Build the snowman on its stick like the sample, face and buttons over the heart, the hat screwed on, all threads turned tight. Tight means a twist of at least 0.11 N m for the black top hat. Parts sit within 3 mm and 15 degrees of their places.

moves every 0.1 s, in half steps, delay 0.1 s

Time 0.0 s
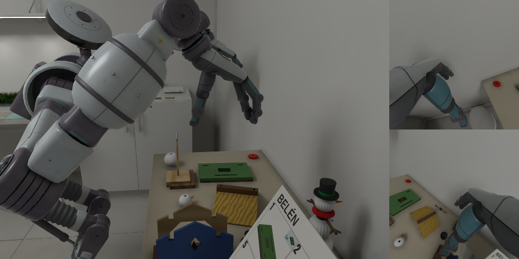C519 R515551418500600499596500527119t521486652i530630654m506630655e415573378 L531551568501600500404500474119t522514652i530370654m506370654e453526661

hold
B495500496
B482500486
B465501472
B453502462
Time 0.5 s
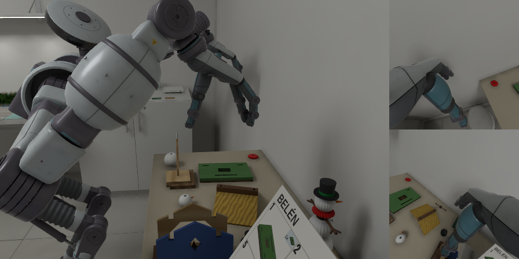C519 R510552414499600499597501525119t521486652i530630654m506630655e410573377 L529553564500600499403499476119t522514652i530370654m506370654e452526659

B449502459
B455501464
B468500475
hold
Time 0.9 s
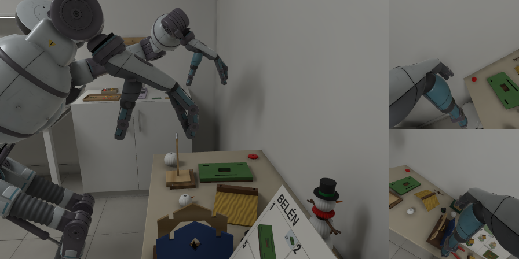C519 R474550391501600500599499514119t521486652i530630654m506630655e374573367 L509550539501600500401501487119t522514652i530370654m506370654e446526643

hold
hold
hold
hold
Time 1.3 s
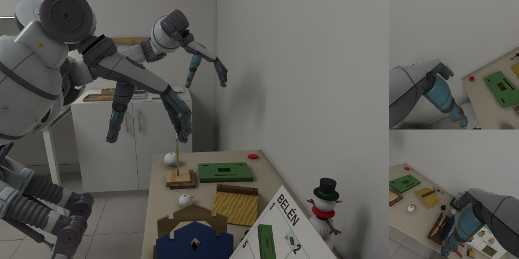C519 R474551391500600499599500513119t521486652i530630654m506630654e368573366 L510552538500600500401500487119t522514652i530370654m506370654e445526641

hold
hold
hold
hold
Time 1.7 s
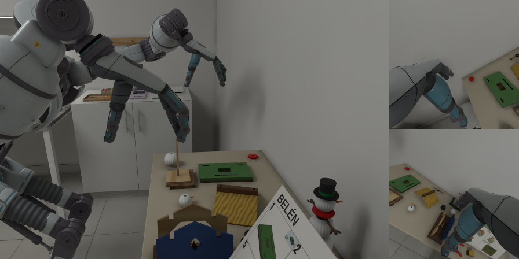C519 R473551390500600499599500513119t521486652i530630654m506630654e368573365 L509551538501600500401500487119t522514652i530370654m506370654e445526641

hold
hold
hold
Li501500500m501500500
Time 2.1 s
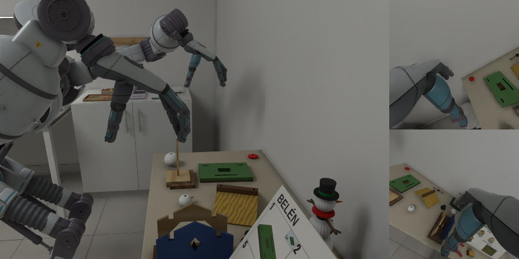C519 R473551390500600499599500513119t521486652i530630654m506630654e368573365 L509551538501600500401500487119t522514652i530370654m506370654e445526641

Li503500500m502500500
Li503500500m503500500
hold
hold
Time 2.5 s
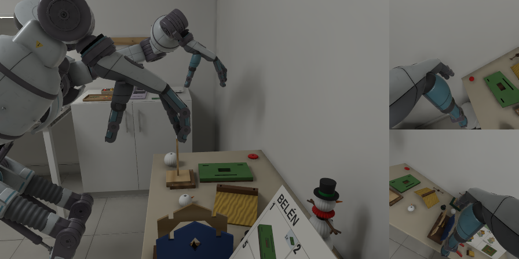C519 R473551390500600499599500513119t521486652i530630654m506630654e368573365 L509551538500600500401500487119t521514652i533371654m509370654e445526641

hold
Li501500500
Li501501501
L494510494503502500500t500497501i500506501m500504500
L485524484508506503500t500493501i500510501m500507500
L469544469516512504500t500490501i500511500m500510500
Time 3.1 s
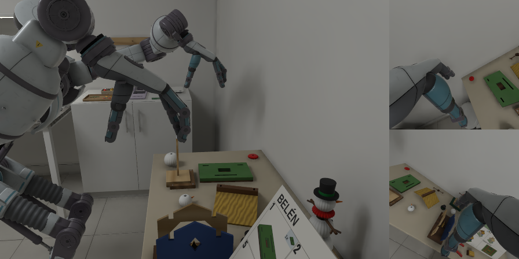C519 R473551391500600499599500513119t521486652i530630654m506630654e368573365 L507553537500600502401500489114t522510653i533378656m509374654e446526640

L457558456521516504500t500490500m500511500
L448570450524518502500t500495500i500499499m500505500e520500455
L445574450525520500500t500496500i500501500m500504500e519498456
L445574453523520500500t500495501i500503500
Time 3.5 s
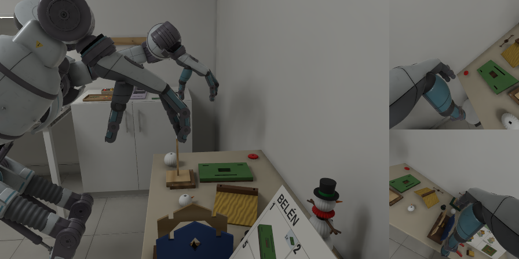C519 R473551390500600499599500513119t521486652i530630654m506630654e368573365 L498567528500598518400500501098t522501653i534383655m509383654e449527632

L445574455521520499500t500498500i500501500
L444576457520520497500t500498500m500501500
L443578455520520497500t500501500i500499500e519508451
L444580457520520497500
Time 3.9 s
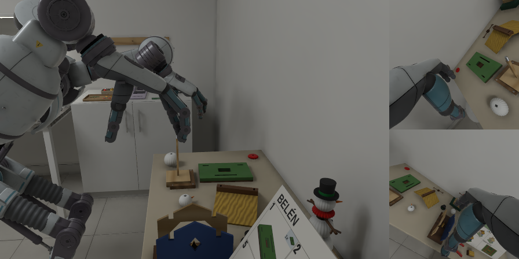C519 R473551391500600499599500513119t521486652i530630654m506630654e368573365 L486582520505595532401501515093t522498653i534384655m509385654e453529623

L448580456521522496500
L451582456523522495500
L452582454523522495500e519512425
L461572460520520495500
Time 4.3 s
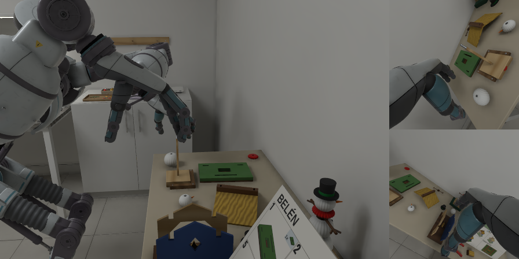C519 R473551391500600499599500513119t521486652i530630654m506630654e368573365 L477598512515588545405501530094t522499654i534384655m509385654e457532609

L469556469516518496500
L482534481511510497500
hold
hold
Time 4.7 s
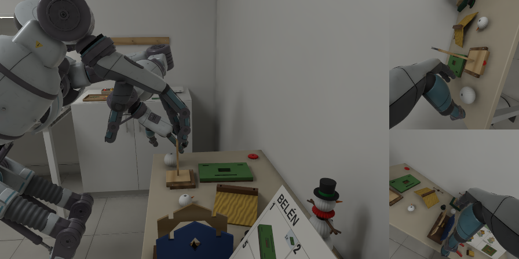C519 R473551390500600499599500513119t521486652i530630654m506630655e368573365 L472606508521583551407500538094t522499654i534384655m509385654e458534600

L501500501499500501500
L500500500
L501504501i500501500m500502500
L503518506t500496500i500505500m500506500
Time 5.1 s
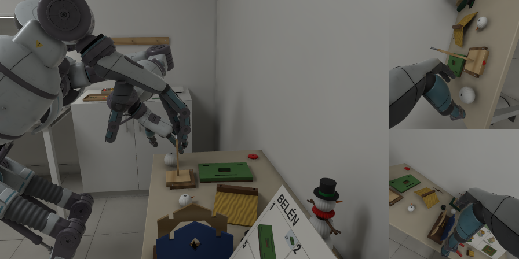C519 R473551391500600499599500513119t521486652i530630654m506630654e368573365 L472606508521584551407500538094t522499654i534385655m509385654e458534601

L504536510t500493500i500508500m500509500
L505550514t500490500i500510500m500510500e503522511
L507554516t500490500i500509500m500505500
L505550514t499498500i500504500m500504500
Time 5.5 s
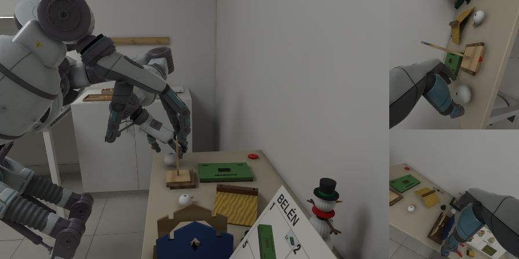C519 R473551391500600499599500513119t521486652i530630654m506630654e368573365 L474615510521584551407500538073t522489654i533396655m509396654e459538603

L503544511t499498500i500503500
L503530509t500502500i500500499m501500500
L503520506t500494500i500503500m500502500
L500512503t500501500i500501500m500501500
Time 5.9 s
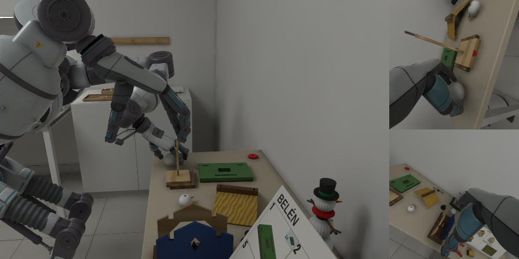C519 R473551391500600499599500513119t521486652i530630654m506630654e368573365 L474622512521584551407500538070t521488654i533398654m509397654e459543604

Lt500498499
L500500500i500499500
Lt500499500
Li500501500
Lt500496500i500504500m500504500
Lt500495500i500505500m500505500
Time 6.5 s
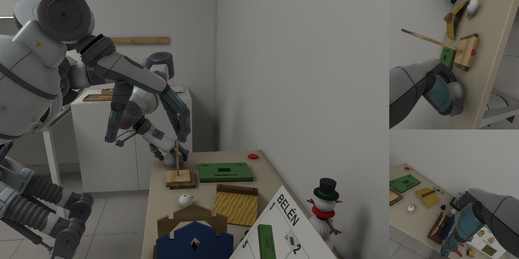C519 R473551391500600499599500513119t521486652i530630654m506630654e368573365 L474622512521584551407500538067t521486653i533399655m509398654e459543604

Lt500495500i500505500m500505500
Lt500496500i500505500m500505500
Lt500496500
Lt500499500i500501500m500501500
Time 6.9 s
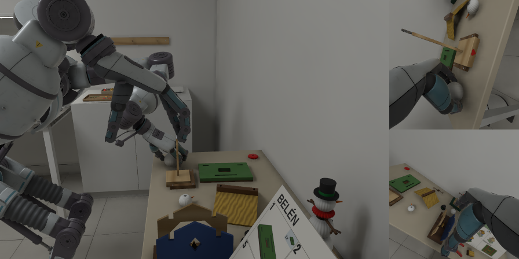C519 R473551391500600499599500513119t521486652i530630654m506630654e368573365 L474622512521584551407500538055t522480653i533406655m509405655e459543604

Lt500496500i500502500m500502500
Lt500492499i500504499m500504499
Lt500491499i500505499
Li500505499m500505499
L500490500t501495499i500504500m500504499
